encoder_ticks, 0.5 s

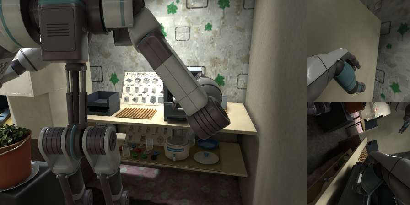R joints -18 33 26 118 78 -65 -104, 432 -438 858, 60 -9 -80, 14 99 -1, 26, tips 21 26 153, 22 89 154, 9 55 79. L joints 35 51 -27 136 -9 -85 101, 657 297 1216, 79 -10 -60, -47 -73 -49, 56, tips 22 -20 153, 30 -96 155, 6 -96 154. Torso joints 554. Base. Camera -828 -343 1253, 96 6 -27, 5 -100 -3
1848,2423,2338,3394,2934,1303,867,26,21,26,153,22,89,154,9,55,79,2443,2625,1745,3595,1942,1078,3198,56,22,-20,153,30,-96,155,6,-96,154,554,0,0,2048

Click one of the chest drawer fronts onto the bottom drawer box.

1871,2432,2324,3379,2930,1305,873,11,25,62,142,28,53,142,9,55,79,2443,2625,1745,3596,1943,1079,3198,56,22,-20,154,30,-96,155,5,-96,155,554,0,0,2048
